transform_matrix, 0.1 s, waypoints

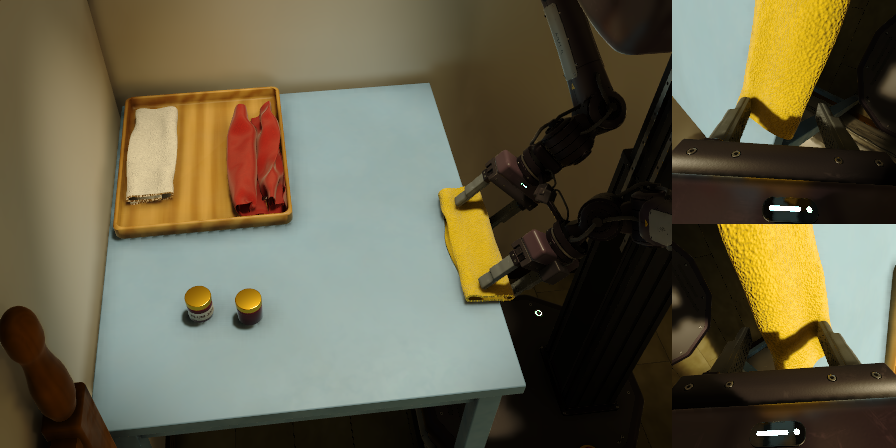R 180 -83 8, 66 0 -75, 74 -18 65, 74. L 181 89 9, 65 0 -76, -75 -17 -64, 74. Base. Camera 550 814 1039, -8 -65 -75, -99 12 0
right matrix: 0.131 0.743 0.656 0.180 0.984 -0.177 0.004 -0.083 0.119 0.645 -0.754 0.008; gripper: 0.074
left matrix: 0.127 -0.745 0.655 0.181 -0.985 -0.170 -0.002 0.089 0.113 -0.645 -0.756 0.009; gripper: 0.074
base: 0.000 0.000 0.000

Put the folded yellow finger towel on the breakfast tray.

right matrix: 0.131 0.742 0.658 0.198 0.984 -0.177 0.004 -0.083 0.120 0.647 -0.753 0.007
left matrix: 0.127 -0.744 0.656 0.198 -0.985 -0.170 -0.002 0.088 0.114 -0.646 -0.755 0.008
